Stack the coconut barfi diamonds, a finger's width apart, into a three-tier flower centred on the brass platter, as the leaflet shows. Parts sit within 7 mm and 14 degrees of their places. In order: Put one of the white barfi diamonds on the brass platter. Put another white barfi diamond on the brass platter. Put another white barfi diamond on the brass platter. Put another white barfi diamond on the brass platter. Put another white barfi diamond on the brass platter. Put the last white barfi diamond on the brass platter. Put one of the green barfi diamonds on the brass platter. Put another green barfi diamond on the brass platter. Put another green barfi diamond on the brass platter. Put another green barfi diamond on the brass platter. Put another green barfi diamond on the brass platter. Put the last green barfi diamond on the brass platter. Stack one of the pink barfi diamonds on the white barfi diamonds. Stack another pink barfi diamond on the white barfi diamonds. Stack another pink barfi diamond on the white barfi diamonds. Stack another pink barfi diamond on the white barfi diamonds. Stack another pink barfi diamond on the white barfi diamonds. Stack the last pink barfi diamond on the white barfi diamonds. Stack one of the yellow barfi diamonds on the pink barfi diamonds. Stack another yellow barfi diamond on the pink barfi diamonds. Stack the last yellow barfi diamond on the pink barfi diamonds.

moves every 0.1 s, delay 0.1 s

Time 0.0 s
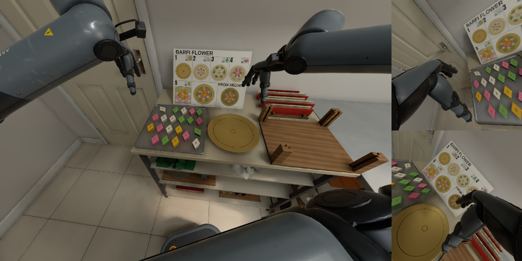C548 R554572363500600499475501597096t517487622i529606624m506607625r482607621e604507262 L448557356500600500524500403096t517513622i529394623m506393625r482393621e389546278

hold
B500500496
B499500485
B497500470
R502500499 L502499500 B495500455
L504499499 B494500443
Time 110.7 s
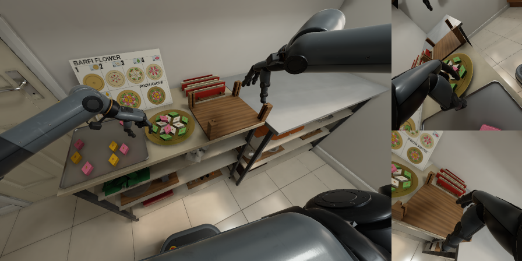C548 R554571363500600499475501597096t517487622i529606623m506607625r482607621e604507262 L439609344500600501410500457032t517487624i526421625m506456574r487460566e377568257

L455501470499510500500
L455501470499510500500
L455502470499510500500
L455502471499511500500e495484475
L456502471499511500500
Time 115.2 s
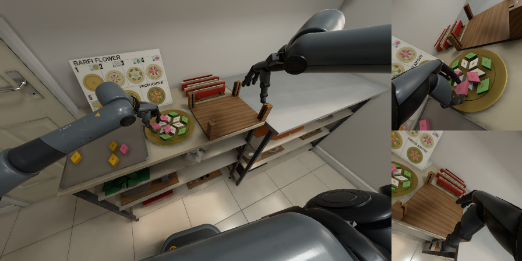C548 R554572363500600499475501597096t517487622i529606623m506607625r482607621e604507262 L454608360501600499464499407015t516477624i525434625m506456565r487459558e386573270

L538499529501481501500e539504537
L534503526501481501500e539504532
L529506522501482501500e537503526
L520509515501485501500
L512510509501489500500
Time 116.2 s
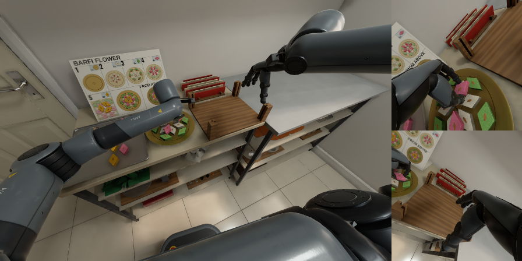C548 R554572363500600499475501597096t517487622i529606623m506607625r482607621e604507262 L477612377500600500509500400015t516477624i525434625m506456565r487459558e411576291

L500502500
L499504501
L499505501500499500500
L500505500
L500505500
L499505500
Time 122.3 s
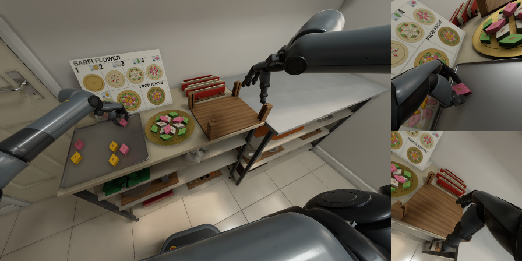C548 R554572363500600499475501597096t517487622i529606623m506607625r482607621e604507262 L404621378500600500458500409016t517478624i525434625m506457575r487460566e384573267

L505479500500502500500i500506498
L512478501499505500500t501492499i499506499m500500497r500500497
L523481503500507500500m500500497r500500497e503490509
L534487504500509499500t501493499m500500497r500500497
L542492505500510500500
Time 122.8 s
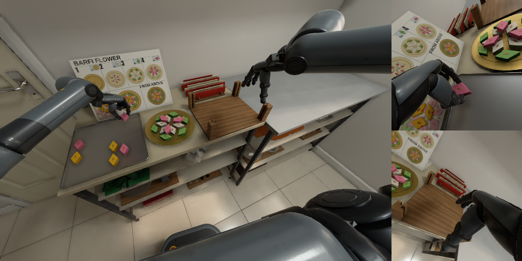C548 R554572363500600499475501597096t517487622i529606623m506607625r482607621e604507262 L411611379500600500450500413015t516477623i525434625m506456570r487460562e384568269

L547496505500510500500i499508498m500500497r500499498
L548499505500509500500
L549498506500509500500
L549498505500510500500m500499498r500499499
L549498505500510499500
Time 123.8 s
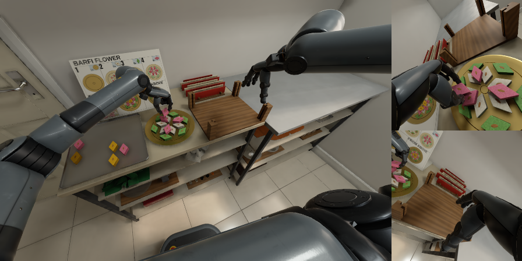C548 R554572363500600499475501597096t517487622i529606623m506607625r482607621e604507262 L463609384500600499422500437015t516477623i525435625m506455565r487458559e404569289

L515509501501505500500
L507507500500503499500
L501505500
hold
hold
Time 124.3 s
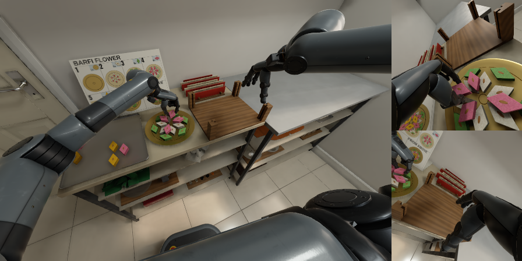C548 R554572363500600499475501597096t517487622i529606623m506607625r482607621e604507262 L469613384500600500418500443015t516477623i525435625m506455565r487458559e410570292

hold
L500501500
L500503500500499500500
L500505500500498500500t502494499
L500505500
L500505500
L500506500
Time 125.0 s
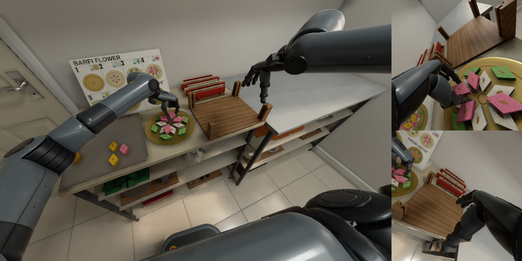C548 R554572363500600499475501597096t517487622i529606623m506607625r482607621e604507262 L469614385500600500419500441016t517477623i525435625m506455565r487458559e410571292

L500506500
L500506500
L499505500
hold
hold
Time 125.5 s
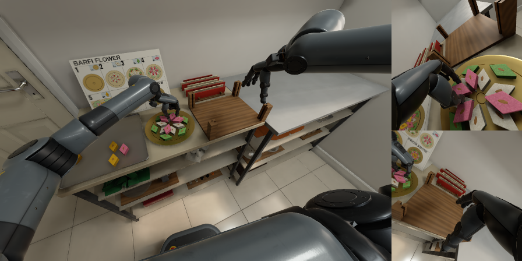C548 R554572363500600499475501597096t517487622i529606623m506607625r482607621e604507262 L469617385501600500419500441016t517477623i525435625m506455565r487458559e410573291

Lt501496500i500504499
Lt500499500i500501500
Lt500501500i500499500
L500500500t500502500i500498500
L500498500t500502500i500498500
L501495500t500503500i500498500
L500488500t500507500i501491500m500501503r500501503
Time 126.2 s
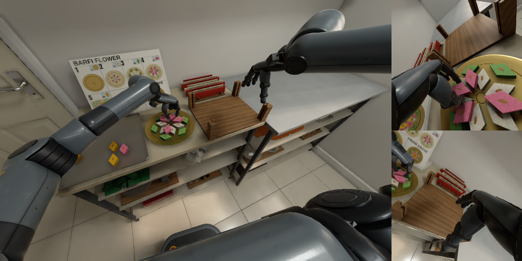C548 R554572363500600499475501597096t517487622i529606623m506607625r482607621e604507262 L469617385500600500419500441019t517479624i525433626m506455565r487458559e410573291

L496483498t500510500i501488500m500500506r500501505
L480483491500503500500t500506500m500500506r500501506
L464486484500506500500t500502500m500500506r500501505e473493485
L454492481500507500500
L451497480499507500500
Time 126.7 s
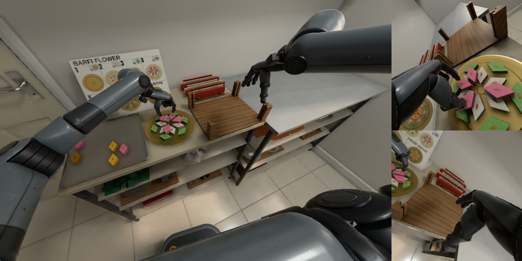C548 R554572363500600499475501597096t517487622i529606623m506607625r482607621e604507262 L461610381500600500417500445033t517488624i526420626m506456572r487460565e403570288

L451501479499508500500m500500501
L452501479500508500500
L452501479499508500500
L451501479499508500500
L451501479499508500500r500500501e484495482
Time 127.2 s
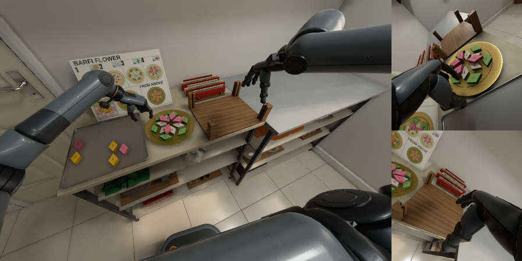C548 R554572363500600499475501597096t517487622i529606623m506607625r482607621e604507262 L434609370500600500410500457033t517487624i527420626m506456574r487460566e390570276

L451501479499508500500e486494483
L451500479499508500500e488494484
L451501479499508500500
L452501480500508500500
L452501480499508500500
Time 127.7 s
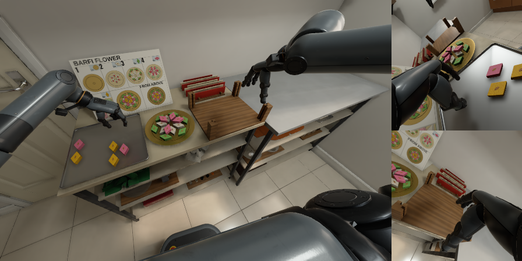C548 R554572363500600499475501597096t517487622i529606623m506607625r482607621e604507262 L407610359500600500404500471033t517487624i527420626m506456574r487460567e382568267

L451501479499508500500
L452501479499507500500
L452502479499507500500
L454504480500508500500
L463509485500506500500
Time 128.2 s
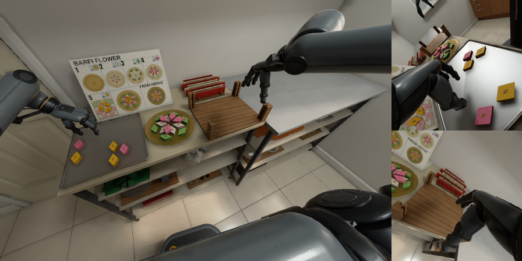C548 R554572363500600499475501597096t517487622i529606623m506607625r482607621e604507262 L380611347500600500401500486033t517487624i527420626m506456574r487460567e380566264

L474513489
L486511494
L495507498
L500503500
L501501500500500501500
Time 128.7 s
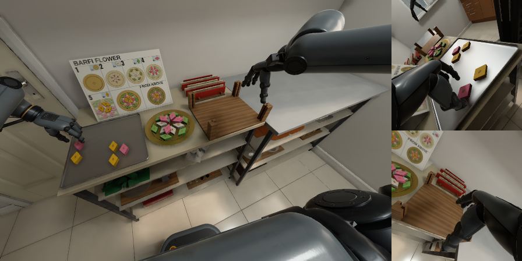C548 R554572363500600499475501597096t517487622i529606623m506607625r482607621e604507262 L367616342501600500400501491033t517487624i527420626m506456574r487460567e381566266

L500500500
hold
Lt500497500i500504500
L501503501500501500500t500495500i499506500
L501507502500502500500
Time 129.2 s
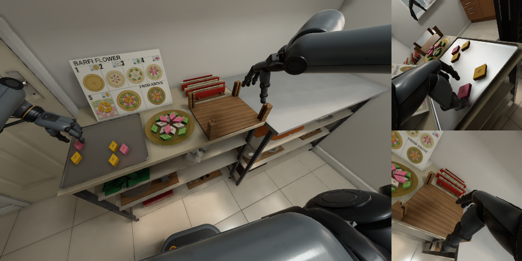C548 R554572363500600499475501597096t517487622i529606623m506607625r482607621e604507262 L367616342500600500400500491032t517487624i526421626m506456574r487460567e381566265

L500510502t500496500i499507500
L500510501t500496500i499507500
L500508500t500496500i499508499e500499501
L500505499t500496500i499508499
Lt500495500i499507500
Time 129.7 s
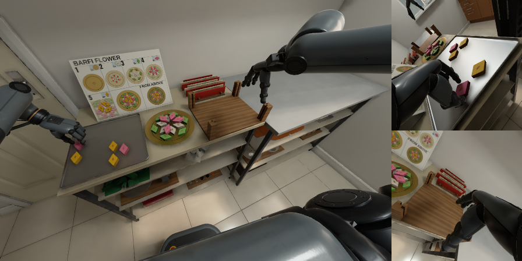C548 R554572363500600499475501597096t517487622i529606623m506607625r482607621e604507262 L368621343500600500400500493020t517480624i525432625m506456574r487460567e383567267

Lt500499500i500501500
Lt501495499i500503499r500500499
L500499500t501493498i500506497m500500497r500500497
L500493500
L501485501t501492499i500508498m500500497r500500497
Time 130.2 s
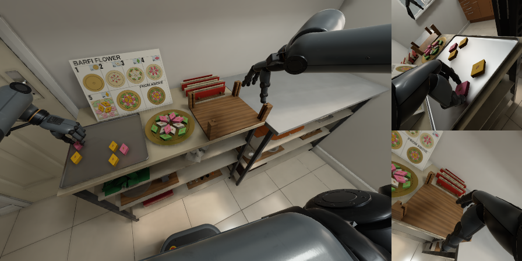C548 R554572363500600499475501597096t517487622i529606623m506607625r482607621e604507262 L368621343500600500400500493016t517478623i525435625m506456573r487460565e382567267

L504479501500496500500m500500497r500500497
L510478502500491500500m500500497r500500497
L518483505500487500500m500500497r500500497
L526488508500483500500
L533493509500482500500m500500497r500499498
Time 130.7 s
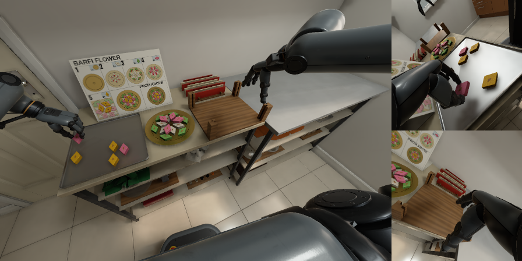C548 R554572363500600499475501597096t517487622i529606623m506607625r482607621e604507262 L374611345500600500403500477015t516478624i525436625m506456568r487460561e379564261

L538497511500482500500
L539499511500481500500e494499485
L539500511501481500500m500499499r500499499e495498488
L540499511501481499500e497499492
L540500511501481499500e498499495
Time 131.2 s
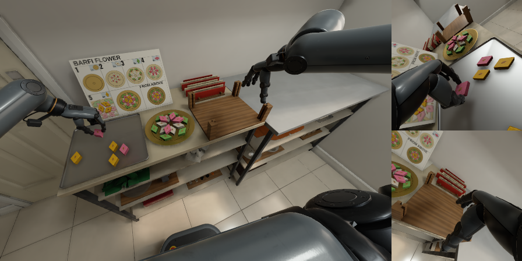C548 R554572363500600499475501597096t517487622i529606623m506607625r482607621e604507262 L395609351499600499417499444016t516478624i525436625m506456565r487459559e375565252

L539499512501482500500
L539499512501482500500
L540499512501481500500
L540499511500481500500
L540499511500481500500
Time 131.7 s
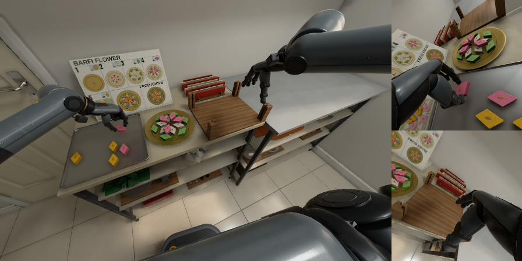C548 R554572363500600499475501597096t517487622i529606623m506607625r482607621e604507262 L417609357500600499442499419016t516478624i525436625m506455565r487458558e375565252

L540499511501481500500
L540499511501481500500
L540499511501481500500
L540499512501481500500
L539499511501482500500e520507529
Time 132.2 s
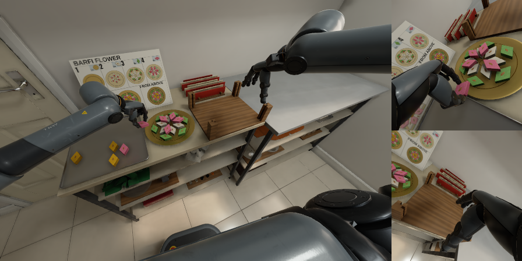C548 R554572363500600499475501597096t517487622i529606623m506607625r482607621e604507262 L439608363500600499474499403016t516478624i525436625m506455565r487458558e381570263

L536502510500482500500
L530505509500482500500
L521508506501485500500
L512510503501489500500
L505509501
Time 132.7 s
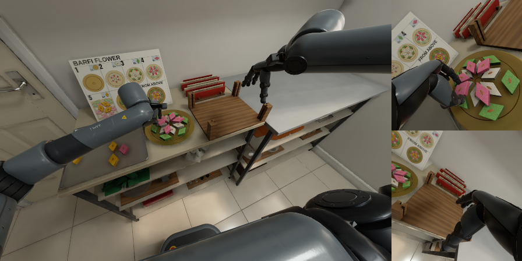C548 R554572363500600499475501597096t517487622i529606623m506607625r482607621e604507262 L454610367500600500504500400016t516478624i525436625m506455565r487458558e392575276

L501505500500499500500
hold
hold
hold
L499501500500499500500
L498503501
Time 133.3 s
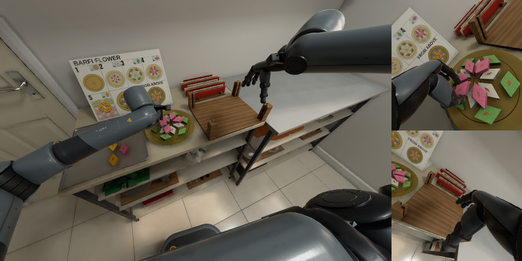C548 R554572363500600499475501597096t517487622i529606623m506607625r482607621e604507262 L456613368500600500509500400016t516478624i525436625m506455565r487458558e394576278

L498505501500499500500
L499505501500499500500
L500505500
L500506500
L500506500
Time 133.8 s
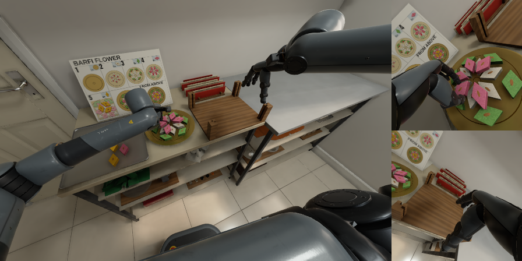C548 R554572363500600499475501597096t517487622i529606623m506607625r482607621e604507262 L455615368500600500510500401016t516478624i525436625m506455565r487458558e394577277

L500505499
L500505499
L500504500
L500500500
hold
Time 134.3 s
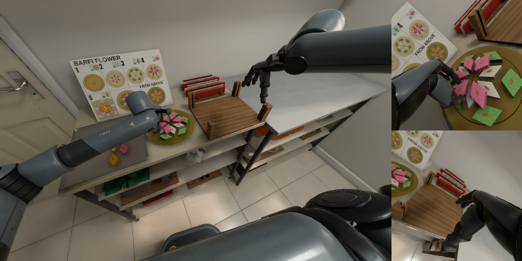C548 R554572363500600499475501597096t517487622i529606623m506607625r482607621e604507262 L455617368500600500510500401016t516478624i525436625m506455565r487458558e394579277

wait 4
Lt502493499
Lt501496499i499503499
L500500500t500501500i500499500
hold
L500499500t500502500i500498500
L500497499t500502500i500498500
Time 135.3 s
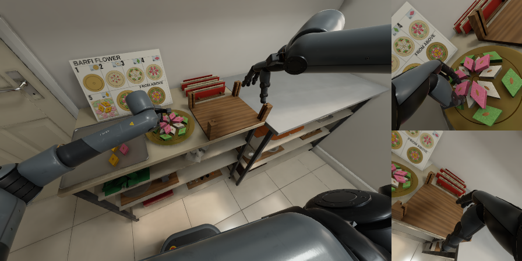C548 R554572363500600499475501597096t517487622i529606623m506607625r482607621e604507262 L455617368500600500510500401018t516479624i525434625m506455565r487458558e394578277

L500495499t500503500i500497500
L500490499t500508500i501490500m500501504r500501503
L497485497500501500500t501508500i501488500m500501507r500501505
L486485487500506500500t501504500m500501507r500501506
L474487477500512500500m500500505r500500505
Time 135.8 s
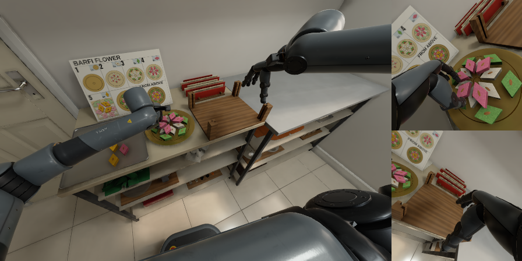C548 R554572363500600499475501597096t517487622i529606623m506607625r482607621e604507262 L455613367500600500510500400029t516486624i526425625m506456569r487459561e393577277

L466493470499515500500m500500503r500500503
L464498466499516500500r500500502
L464501466500517500500
L464502467500517500500e475476450
L464504467499517500500
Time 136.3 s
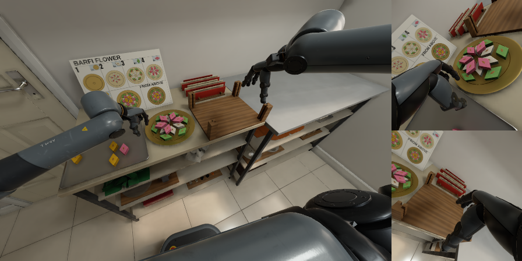C548 R554572363500600499475501597096t517487622i529606623m506607625r482607621e604507262 L437609352500600501482501402032t517487624i527421625m506456574r487460566e377571255

L465507468499517500500
L472511474499513499500
L480513482499508499500
L490511491
L496508497
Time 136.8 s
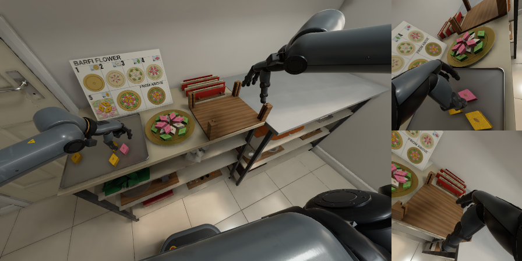C548 R554572363500600499475501597096t517487622i529606623m506607625r482607621e604507262 L421614337500600500457500410032t517487624i527421625m506456574r487460567e371558234

L499504500
hold
hold
L500503499t500497500i500503500
L500507498t500495500i500505500
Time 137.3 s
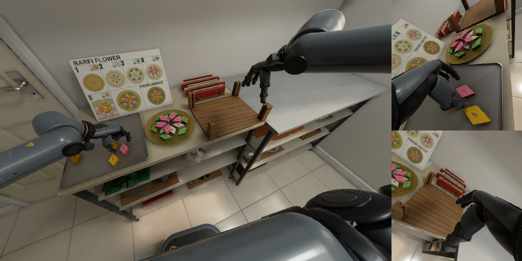C548 R554572363500600499475501597096t517487622i529606623m506607625r482607621e604507262 L420616336500600500457500410032t517487624i526421625m506456574r487460567e370558233

L500510498500499500500t500495500
L500510499t500496500i500505500
L500508499t500496500i500505500
L500505499t500496500i500505500
Lt500496500i500505500
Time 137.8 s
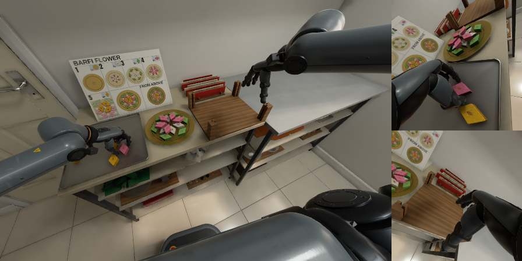C548 R554572363500600499475501597096t517487622i529606623m506607625r482607621e604507262 L420621335500600500458500409021t517481624i526428625m506456574r487460567e371560233

Lt500496500i500505500
L500500500t500496500i500505500
L500499500t500495500i500506500
L500492500t500497499i500503499
L501484501t501494499i500507498m500500497r500500497
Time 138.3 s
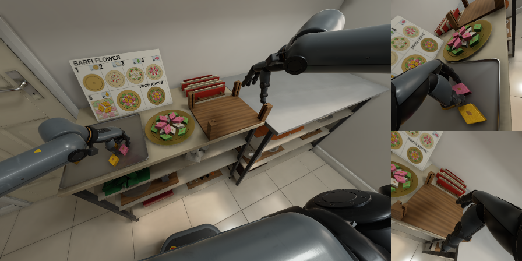C548 R554572363500600499475501597096t517487622i529606623m506607625r482607621e604507262 L420621335500600500458500409015t517477624i525433626m506456574r487460567e371560233

L505480503500498500500
L510478506500496500500t501492498i499508498m500500497r500500497
L519481511500493500500m500500497r500500497
L528487515500491500500m500500497r500500497
L536493519500490500500t501493499m500500497r500500497
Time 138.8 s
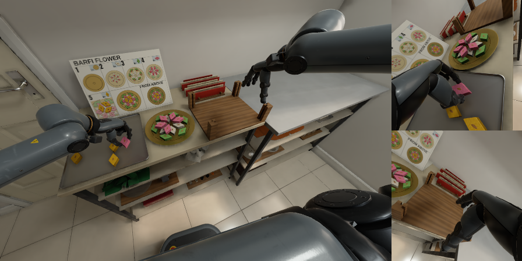C548 R554572363500600499475501597096t517487622i529606623m506607625r482607621e604507262 L426610339500600500465500406014t516476623i525434625m506456570r487459562e371560237

L540497522500490500500
L541498523500491501500m500500497r500499498e518519546
L542498523501491501500
L541498523501490500500
L541498522501490500500
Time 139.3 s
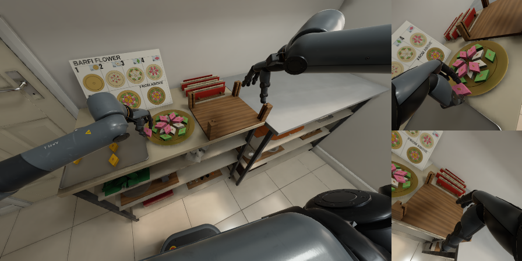C548 R554572363500600499475501597096t517487622i529606623m506607625r482607621e604507262 L448609351500600500483499401015t516477623i525434625m506456566r487459559e379571259

L542498522501490500500
L541499522500491500500
L537502520500491500500
L531505517501491500500
L522507512501492500500e522502517
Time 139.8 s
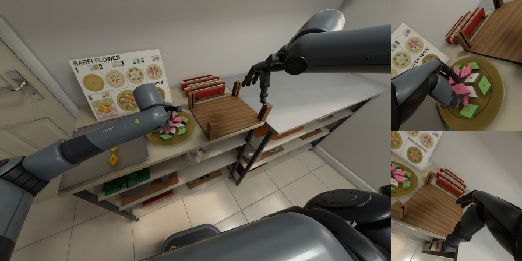C548 R554572363500600499475501597096t517487622i529606623m506607625r482607621e604507262 L470609362500600499502499400015t516477623i525434625m506456566r487459559e397577281

L513509507501495500500e513501509
L506508503501497500500
L501505500t502492499m500499499r500499499
hold
hold
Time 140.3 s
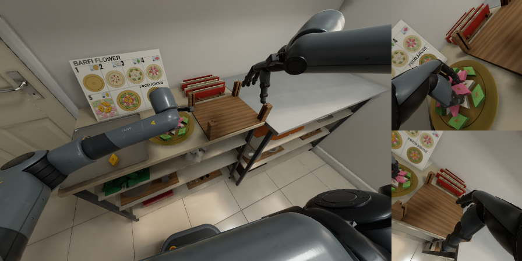C548 R554572363500600499475501597096t517487622i529606623m506607625r482607621e604507262 L475613365499600500509500400015t516477624i525434625m506456565r487458558e405578286

hold
L500501500500499500500
L499503499500497500500
L499505499500497500500
L500505499
L500505499
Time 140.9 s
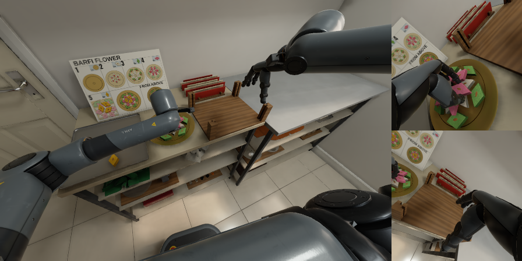C548 R554572363500600499475501597096t517487622i529606623m506607625r482607621e604507262 L475614365500600500512500401015t516476624i525434625m506455565r487458558e405579286

L500506500
L500506500
L500505500
L500504500
L500503500
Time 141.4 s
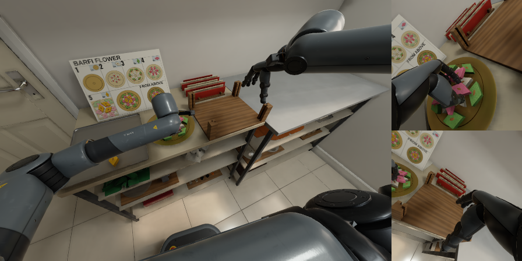C548 R554572363500600499475501597096t517487622i529606623m506607625r482607621e604507262 L475617365500600500512500401015t516476624i525434625m506455565r487458558e405580285

hold
hold
Lt502494499i499506499
L499502500500499500500t501498500i500502500
L499501500t500501500i500499500
L500501500499500500500t500501500i500499500
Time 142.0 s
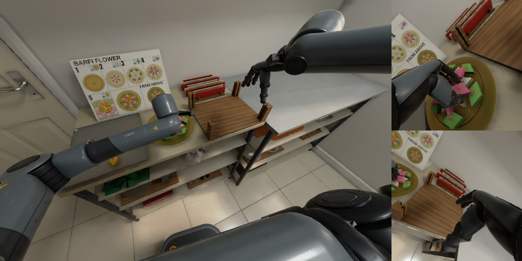C548 R554572363500600499475501597096t517487622i529606623m506607625r482607621e604507262 L475617365500600500513500401016t516477624i525434625m506455565r487458558e405581285

L500499500t500502500i500498500
L500495499t500502500i500498500
L499488498t500505500i501493500m500500502r500501501
L495482498501501500500t500510500i501489500m500501505r500501505
L480483492500503500500t501507500m500501507r500502506
